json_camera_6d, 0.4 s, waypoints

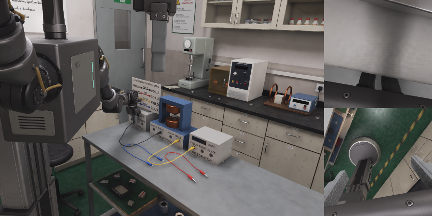R -5 -87 413, -4 94 33, -1 33 -95, 110. L -196 97 1702, 8 89 44, 72 26 -65, 12. Base. Camera 709, 4 -94 -32
{"right": {"position": [-0.005, -0.087, 0.413], "rotation": [0.999, 0.044, 0.000, -0.015, 0.325, -0.946], "gripper": 0.110}, "left": {"position": [-0.196, 0.097, 1.702], "rotation": [0.692, -0.372, 0.618, 0.717, 0.256, -0.648], "gripper": 0.012}, "base": [0.000, 0.000, 0.000]}

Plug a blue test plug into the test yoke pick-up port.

{"right": {"position": [-0.005, -0.087, 0.413], "rotation": [0.999, 0.044, 0.000, -0.015, 0.326, -0.945], "gripper": 0.110}, "left": {"position": [-0.197, 0.097, 1.701], "rotation": [0.692, -0.372, 0.618, 0.717, 0.256, -0.648], "gripper": 0.024}, "base": [0.000, 0.000, 0.000]}
